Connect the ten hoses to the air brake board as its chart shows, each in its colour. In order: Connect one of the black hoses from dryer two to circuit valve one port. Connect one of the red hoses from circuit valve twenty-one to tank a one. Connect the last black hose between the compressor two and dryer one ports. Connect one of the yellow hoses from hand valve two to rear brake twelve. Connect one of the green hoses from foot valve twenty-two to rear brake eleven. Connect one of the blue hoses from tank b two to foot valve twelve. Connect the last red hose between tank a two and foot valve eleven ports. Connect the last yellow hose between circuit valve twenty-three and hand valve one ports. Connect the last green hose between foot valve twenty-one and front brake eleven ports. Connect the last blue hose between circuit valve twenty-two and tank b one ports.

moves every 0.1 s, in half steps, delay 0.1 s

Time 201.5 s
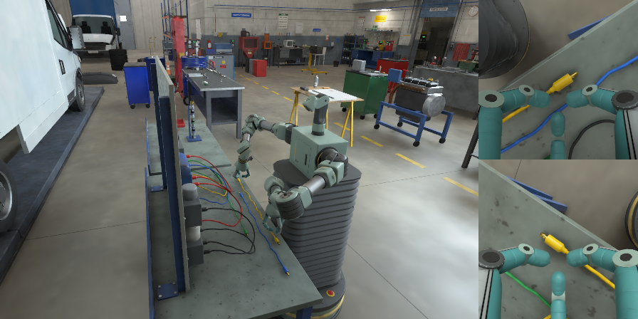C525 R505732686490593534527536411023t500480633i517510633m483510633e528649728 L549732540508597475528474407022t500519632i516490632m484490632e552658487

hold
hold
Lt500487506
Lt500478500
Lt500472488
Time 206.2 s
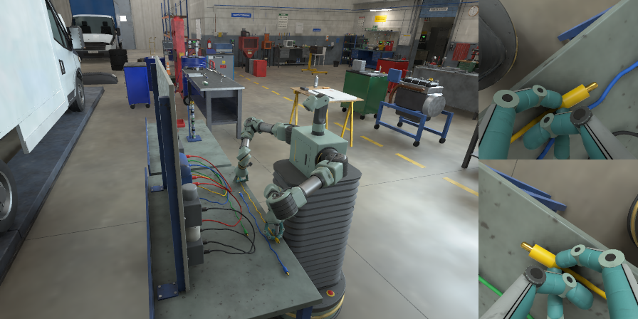C525 R504742686490593534528536411016t500528602i510500633m491500633e525654726 L549742538507593465520464409015t500472603i509501633m491501632e548663494

Ri481498487
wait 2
R502488499 L502490499
R503476497 L502476501
R502452494499496502500 L500452506500504500500
R500430487499490502500 L498432512500510500500
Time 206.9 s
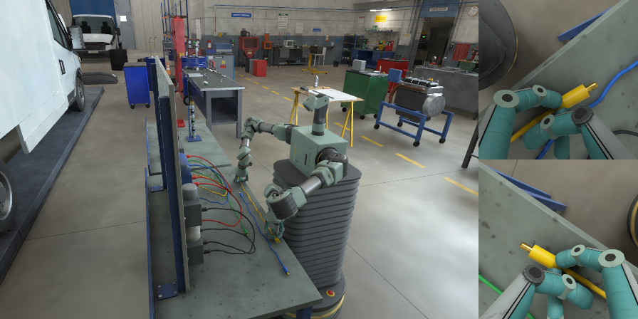C525 R504741686490593534528536411015t500528602i509500632m491500633e526653726 L549741539507593465520464409015t500471602i509501633m491501632e547662494

R494418477499476502500 L491420524501524498500
R486416462499460502500e491462495 L481416536501540498500
R472426448498440501500e485464489 L467424546503560497500
R461436436498424501500e484464485 L457434552503574497500
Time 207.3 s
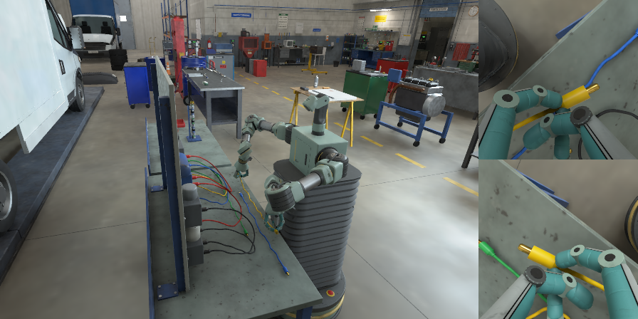C525 R503730683485594532536535414015t500528602i509499632m491499632e527649727 L548730542504593464510464407015t500472603i509502632m491501632e544654496

R454444432495414503500e488470490 L449440545503582497500
R454444432495410503500 L444442533501586496500
R460440433493410502500 L442438518501586496500
R467436436494408500500 L444436506501586496500
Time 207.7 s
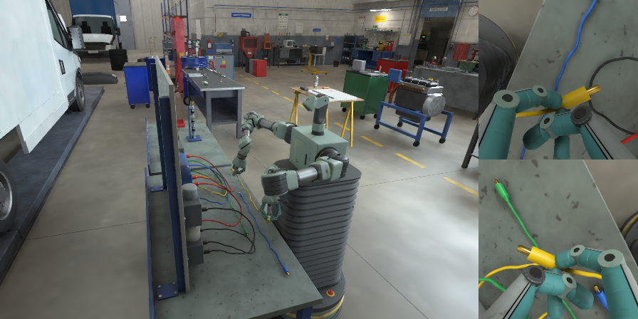C525 R496721673473594521570534437015t500528602i509499632m491499632e525643726 L539720549491594467470466411015t500471602i509502632m491501632e539641503

R479432439494408500500 L447434496501584496500
R488430442494408498500 L451434489501584496500
R498430445494412498500 L457434485501582496500e555426456
R501436448494416498500e513472504 L459438483501580498500
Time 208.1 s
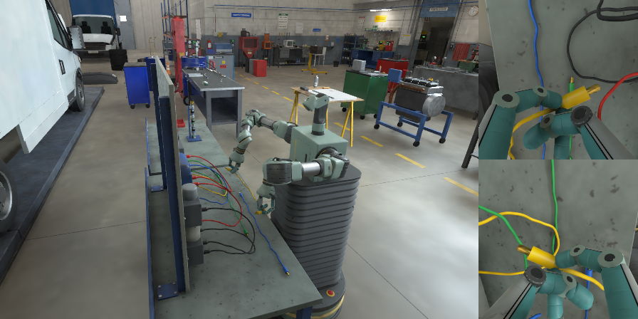C525 R491711662467594501592532478015t500528602i509499632m491499632e527640728 L530710550479594475432467435015t500472603i509502632m491501632e543628500

R491448447496428499500e497472495 L453450484501568498500
R472462448496444499500 L440464484501554498500
R442480445498464499500 L418484479498534499500
R414496445 L399498474500518500500
